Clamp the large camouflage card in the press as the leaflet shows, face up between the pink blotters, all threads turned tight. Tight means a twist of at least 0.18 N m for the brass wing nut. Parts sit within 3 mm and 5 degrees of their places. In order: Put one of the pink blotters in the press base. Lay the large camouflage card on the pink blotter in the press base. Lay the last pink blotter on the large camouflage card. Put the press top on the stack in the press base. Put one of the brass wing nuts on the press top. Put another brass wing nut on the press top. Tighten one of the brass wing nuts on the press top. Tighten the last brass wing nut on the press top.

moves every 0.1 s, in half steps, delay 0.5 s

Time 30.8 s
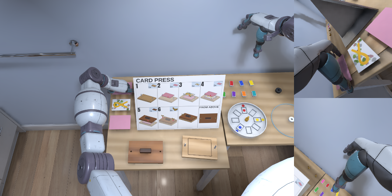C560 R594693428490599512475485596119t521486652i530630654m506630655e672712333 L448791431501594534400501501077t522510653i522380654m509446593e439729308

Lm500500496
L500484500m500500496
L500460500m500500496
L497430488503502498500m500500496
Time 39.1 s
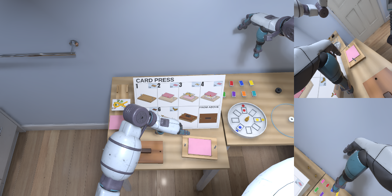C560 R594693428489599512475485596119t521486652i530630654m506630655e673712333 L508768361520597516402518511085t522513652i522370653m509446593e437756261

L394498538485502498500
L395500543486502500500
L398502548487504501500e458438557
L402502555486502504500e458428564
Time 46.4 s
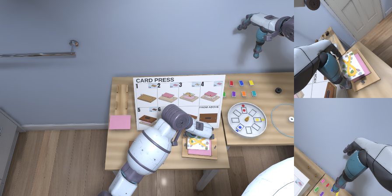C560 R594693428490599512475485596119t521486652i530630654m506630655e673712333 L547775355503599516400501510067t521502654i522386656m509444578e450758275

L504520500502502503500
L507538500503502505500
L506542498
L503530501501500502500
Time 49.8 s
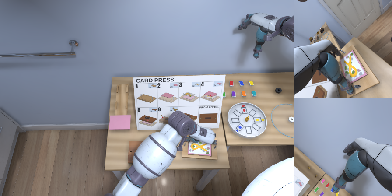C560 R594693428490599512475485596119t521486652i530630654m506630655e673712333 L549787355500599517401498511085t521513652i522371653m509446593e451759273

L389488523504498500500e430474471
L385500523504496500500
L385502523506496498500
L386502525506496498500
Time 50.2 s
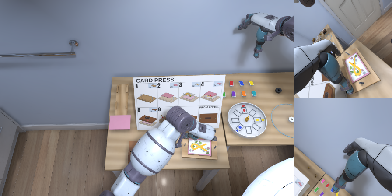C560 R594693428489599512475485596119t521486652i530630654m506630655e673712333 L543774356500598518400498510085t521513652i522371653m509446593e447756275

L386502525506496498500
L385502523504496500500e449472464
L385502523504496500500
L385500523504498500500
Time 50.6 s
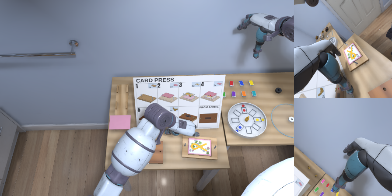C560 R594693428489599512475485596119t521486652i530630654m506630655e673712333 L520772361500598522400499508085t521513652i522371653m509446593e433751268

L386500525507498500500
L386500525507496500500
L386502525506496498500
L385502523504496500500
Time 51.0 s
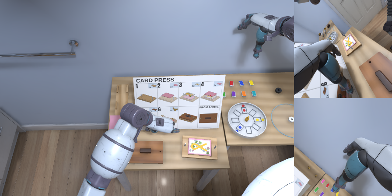C560 R594693428489599512475485596119t521486652i530630654m506630655e673712333 L497772365501597526400500505085t521513652i522371653m509446593e422745261

L386504522506496501500
L392506523506496501500
L404514520504496500500e488490489
L438530513504498500500
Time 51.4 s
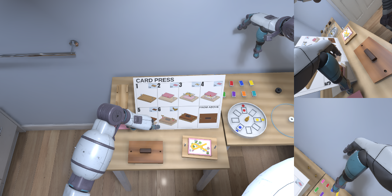C560 R594693428489599512475485596119t521486652i530630654m506630655e673712333 L474772370502595530400501503085t521513652i522371653m509446593e413738255

L472546504
L496534500
hold
hold
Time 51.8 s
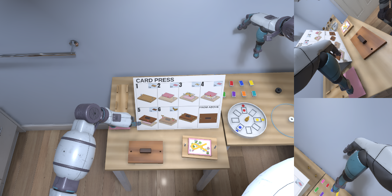C560 R594693428489599512475485596119t521486652i530630654m506630655e673712333 L452773375501594533400501501085t521513652i522371653m509446593e408734253

hold
L500502500
hold
L500504500
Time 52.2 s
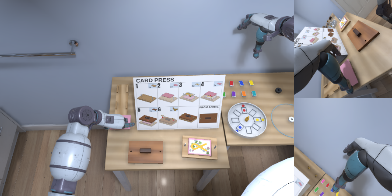C560 R594693428490599512475485596119t521486652i530630654m506630655e673712333 L448779376501594535400501501085t521513652i522371653m509446593e409736251

L497526502499500498500
L494552502
L494560502499502498500
L496548500
L498526501
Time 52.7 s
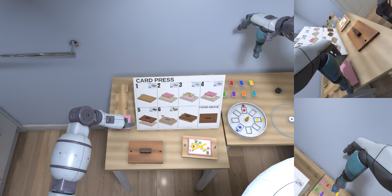C560 R594693428490599512475485596119t521486652i530630654m506630655e673712333 L448779376501594535400501500085t521513652i522371653m509446593e409736251

hold
hold
hold
hold
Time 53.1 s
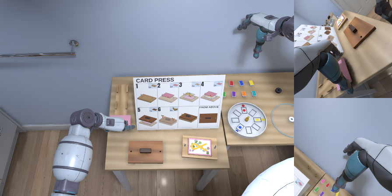C560 R594693428490599512475485596119t521486652i530630654m506630655e673712333 L447789376503594534400502501085t521513652i522371653m509446593e412738252

Lt500495501i500504501
Lt500494501i500505501
Lt500494501i500505501
Lt500495501i500502500
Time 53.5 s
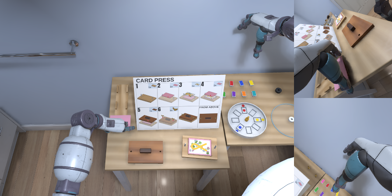C560 R594693428490599512475485596119t521486652i530630654m506630655e673712333 L447791376502594534400502501085t521513652i522371653m509446593e412739252

Lt500496501i500499500m500500499
Lt500492502i499502500m500500497
Lt501489502i500506501m500501496
Lt500491502m500500496
L500486500i500509502m500500496
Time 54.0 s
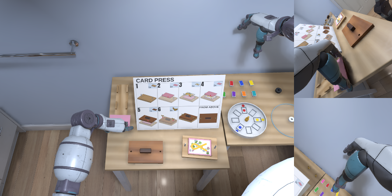C560 R594693428490599512475485596119t521486652i530630654m506630655e673712333 L447791376502594534400502501075t521509653i522380656m509446593e412739252

L500462500m500500496
L504436491t500492501m500500496
L509418473498500501500m500500496
L523428446496502500500
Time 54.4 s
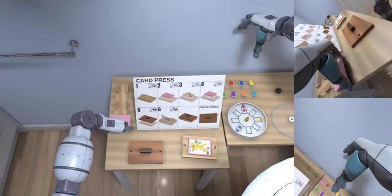C560 R594693428490599512475486596119t521486652i530630654m506630655e673712333 L447791376502594534400502501073t522505654i521379655m509446590e412739252

L541456422493504500500i501509502m500500496
L562486411491508501500
L580494421491510501500
L596494439494510499500m500499498
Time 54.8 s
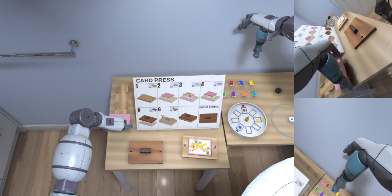C560 R594693429490599512475485596119t521486652i530630654m506630655e673712333 L448782375502594534400502501073t521506654i521379655m509446584e409735250

L609496455495510496500
L615500468495510496500
L617498479498510497500
L615498484498510497500
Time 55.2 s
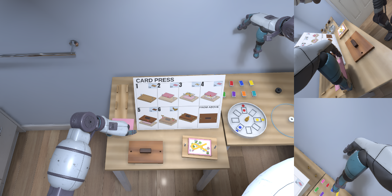C560 R594693428489599512475486596119t521486652i530630654m506630655e673712333 L457774360502595530400500504073t521506653i522380656m509446580e405732241

L616500486498508497500e550544535
L617498490500506496500e556546536
L618500489501504497500e557546535
L618500489e557542535
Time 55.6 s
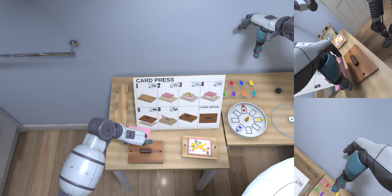C560 R594693428490599512475486596119t521486652i530630654m506630655e673712333 L479773351504596527401502511073t521506653i522380656m509445579e410738243

L617500488e561542533
L616498486502498499500e566542529
L617500479502496499500e569542523
L614502475503494501500e569542516
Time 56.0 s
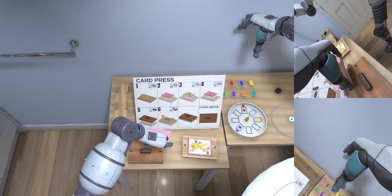C560 R594693428490599512475486596119t521486652i530630654m506630655e673712333 L502773349508596526401503516073t521506653i522380656m509445579e420746250

L606502473503492501500e570538510
L582514477503492501500
L547530485
L519534493
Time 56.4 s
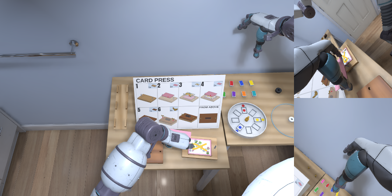C560 R594693428490599512475486596119t521486652i530630654m506630655e673712333 L526774346507596526401503515073t521506653i522380656m509445579e433755257

L503522498
hold
hold
hold
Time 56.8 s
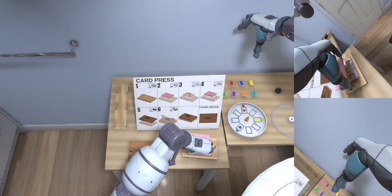C560 R594693428490599512475486596119t521486652i530630654m506630655e673712333 L545775342505596528401502510073t521506653i522380656m509445578e445761257

L502522496500496500500
L504540495501494502500
L503546493
L500534500
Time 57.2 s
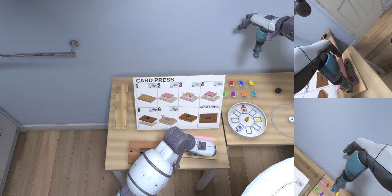C560 R594693428490599512475485596119t521486652i530630654m506630655e673712333 L546779341505596528401502510073t521506653i522380656m509445578e445762256

L498520501
hold
hold
hold
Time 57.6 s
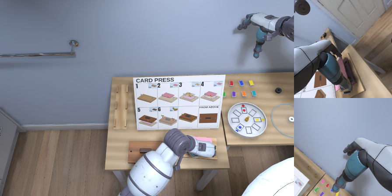C560 R594693428490599512475486596119t521486652i530630654m506630655e673712333 L547784340504596528400501508073t521506653i522380656m509445578e446763253

Lt500496501i500504501
Lt500501500i500501500
Li500499500
hold
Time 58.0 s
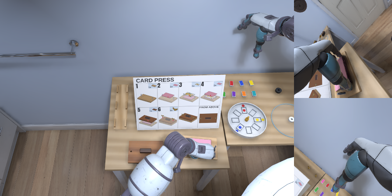C560 R594693428490599512475485596119t521486652i530630654m506630655e673712333 L547788340504596529400501508073t521506653i522380656m509445578e445763252

Lt500500501i500499500
Lt500501500i500499500
Lt500505499i500496499m500500501
Lt500505499i500495499m500501507
Li500495498
Lm500500507
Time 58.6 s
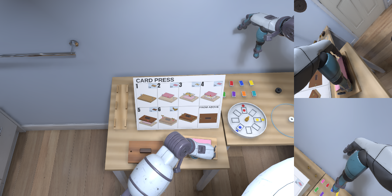C560 R594693428490599512475486596119t521486652i530630654m506630655e673712333 L547788340504596529400501508076t521508653i522377655m509445578e445763252

Lm500500507
Lt500501500i500499500m500500507
Li500499500
hold
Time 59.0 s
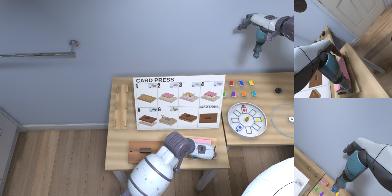C560 R594693428490599512475485596119t521486652i530630654m506630655e673712333 L547788340504596529400501508083t521513652i522373654m509446584e445763252

hold
hold
hold
hold
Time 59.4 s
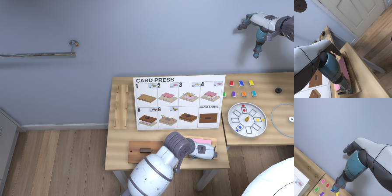C560 R594693428490599512475485596119t521486652i530630654m506630655e673712333 L547788340504596529400501508085t521514652i521371653m509446592e445763252

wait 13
L500466500t500497501i500507502e504500510
L496434500t500494502i500510502e500496519
L469420503t500491501i500512501e479486520
L438436503500498500500t500490501i500511500
L409462505t500490500i500510500
L396482507502496499500t500490500i500505500
L386496506503496501500t500490500i500505500
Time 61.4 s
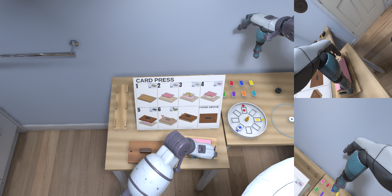C560 R594693428490599512475485596119t521486652i530630654m506630655e673712333 L546781340504596529400501508079t521511653i522377654m509446593e446762253

L386502503503498501500t500501500e425456448
L387502505503498501500t500498500i500508500m500500498e432454448
L390502505503498501500t500500499i500502500m500500501e435452449
L390500505503496501500t500498499m500500501e437450452
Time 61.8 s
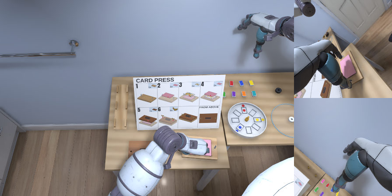C560 R594693428489599512475485596119t521486652i530630654m506630655e673712333 L531772341503595530400502506059t521498654i522390655m509446593e434756252

L390504505t500497500e442450454
L393508506503498501500t500497500
L403510507503498501500
L434526501
